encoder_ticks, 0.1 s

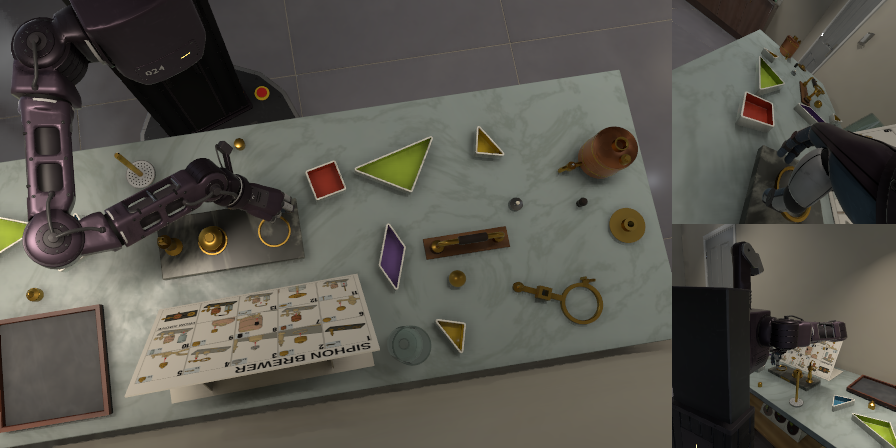R joints 87 30 -110 123 42 -51 62, 405 38 60, 0 0 -100, 64 77 0, 40, tips 13 13 104, 20 66 105, 5 65 105, -9 34 56, -18 33 50. Torso joints 629. Base. Camera 693 29 1266, -15 9 -98, 48 88 0
3039,2387,800,3452,2530,1462,2751,40,13,13,104,20,66,105,5,65,105,-9,34,56,-18,33,50,629,0,0,2048

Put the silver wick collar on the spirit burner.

3039,2382,801,3450,2531,1459,2753,40,13,13,105,20,66,106,5,66,106,-9,34,56,-18,33,50,629,1,19,2036
